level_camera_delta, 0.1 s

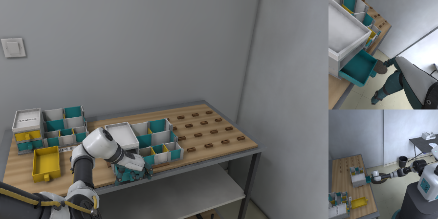R -92 623 685, 0 100 2, 92 -1 38, 96, tips 15 -12 123, 23 104 125, 6 106 125, -10 40 66, -21 39 59. Base. Camera 692, 2 44 90, 100 -3 0

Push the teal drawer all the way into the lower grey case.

R481506483499499500499i500501499m500499500r500500500l500500500 B500500500
